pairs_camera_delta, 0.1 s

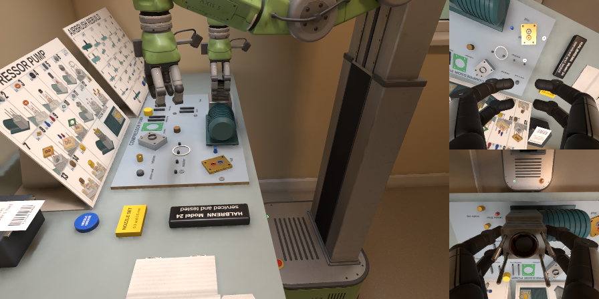R -14 -195 920, 1 83 56, 7 56 -83, 61, tips 19 -38 142, 18 38 142, -18 38 141, -18 -39 142. L -130 -106 650, 0 83 55, 39 51 -77, 30, tips 18 23 131, 18 -23 130, -18 -23 130, -18 23 130. Base. Camera 1278, 0 -84 -55

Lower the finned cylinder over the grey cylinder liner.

R: position x=+0 y=+0 z=+0 rotation rx=+0.1 ry=+0.0 rz=+0.0 grip=-13 thumb thumb_x=+0 thumb_y=+0 thumb_z=+1 index index_x=+0 index_y=+0 index_z=+1 middle middle_x=+0 middle_y=+0 middle_z=+1 ring ring_x=+0 ring_y=+0 ring_z=+1 | L: position x=+0 y=+0 z=+0 grip=+1 thumb thumb_x=+0 thumb_y=+0 thumb_z=+0 index index_x=+0 index_y=+0 index_z=+0 middle middle_x=+0 middle_y=+0 middle_z=+0 ring ring_x=+0 ring_y=+0 ring_z=+0 | base forward=+0 left=+0 turn_left=+0.0
